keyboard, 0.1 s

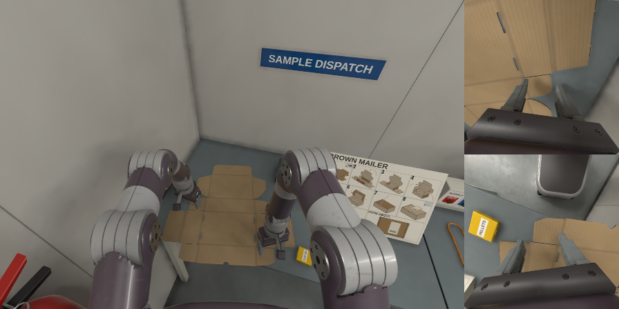R 141 820 350, 1 100 -6, -97 -1 -26, 67. L -173 818 545, 5 99 12, -92 0 40, 53. Base. Camera 877, 0 70 72, 100 0 0

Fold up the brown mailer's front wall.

R> a6 r1 s1 i1 q4 L> d7 s2 e4 z13
